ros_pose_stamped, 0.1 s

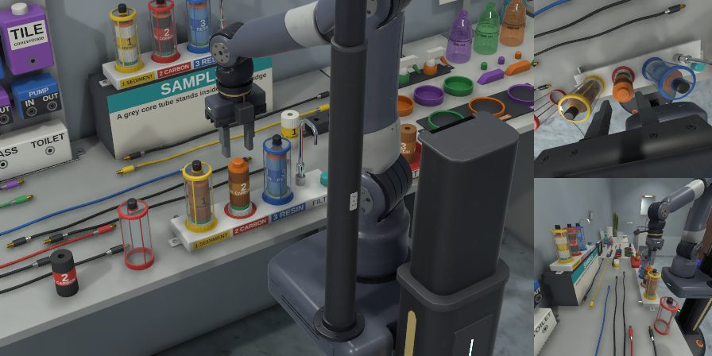R 337 126 983, 0 0 -100, -1 -100 0, 40. Base. Camera -965 821 1949, 70 -41 -58, -52 -86 -2
pose: {position: {x: 0.3368, y: 0.1258, z: 0.9835}, orientation: {x: -1.000, y: 0.003, z: 0.000, w: 0.001}}
gripper: {position: 0.0400}
base: {forward: 0.0000, left: 0.0000, turn_left: 0.000}

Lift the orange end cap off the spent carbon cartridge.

pose: {position: {x: 0.3369, y: 0.1255, z: 0.9799}, orientation: {x: -1.000, y: 0.002, z: -0.001, w: -0.001}}
base: {forward: 0.0001, left: 0.0000, turn_left: 0.000}
